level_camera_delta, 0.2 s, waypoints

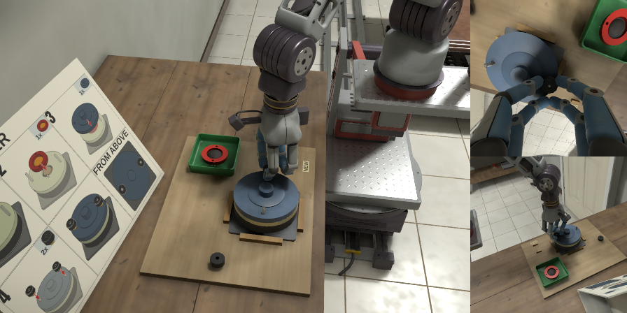R 76 632 663, 0 100 -1, -20 0 98, 17, tips 19 -15 146, 18 18 147, -18 7 143, -18 -6 143. Base. Camera 720, 0 67 74, 100 0 0

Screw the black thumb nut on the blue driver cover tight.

R506500501501500499501t499499500i500499499m500500500r500501499 B500500501
